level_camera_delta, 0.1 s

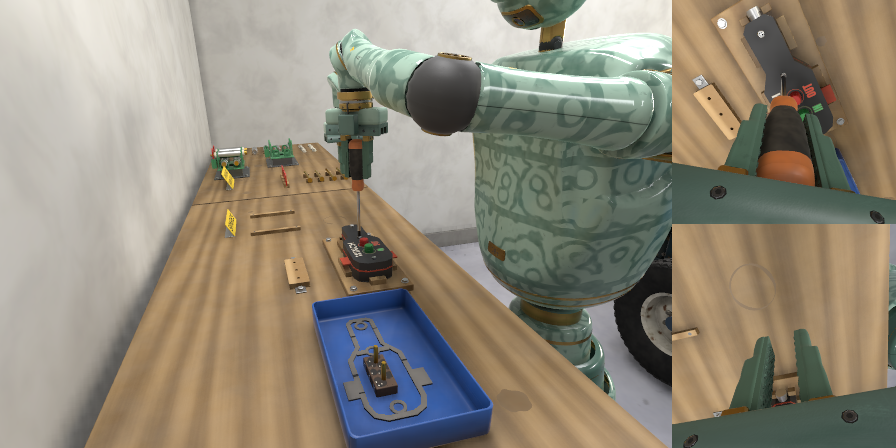R 22 227 1005, 1 100 0, 98 -1 21, 18. L 35 178 758, 0 100 -1, 88 0 -47, 29. Base. Camera 375, -2 35 93, 100 5 0

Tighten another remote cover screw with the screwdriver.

R500500500 L502503500500506500471 B500500500
